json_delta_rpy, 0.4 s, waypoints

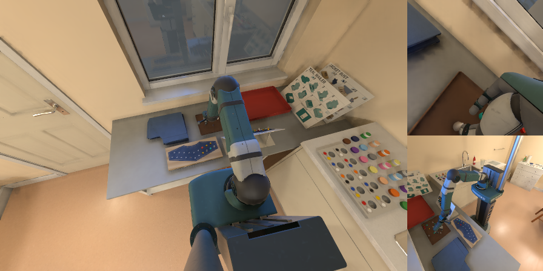R 641 26 51, 0 0 -100, 100 2 0, 10, tips 15 29 124, 15 65 126, 7 43 74. Base. Camera 6 160 934, 50 -9 -86, -19 -98 0

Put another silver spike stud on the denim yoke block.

{"arm": {"position": {"x": -0.6, "y": -0.2, "z": -22.7}, "rotation": {"roll": 0.1, "pitch": -0.1, "yaw": 0.1}, "thumb": {"thumb_x": -0.2, "thumb_y": 0.0, "thumb_z": 0.0}, "index": {"index_x": 0.0, "index_y": -1.0, "index_z": 0.0}, "middle": {"middle_x": -0.1, "middle_y": -0.1, "middle_z": 0.0}}}
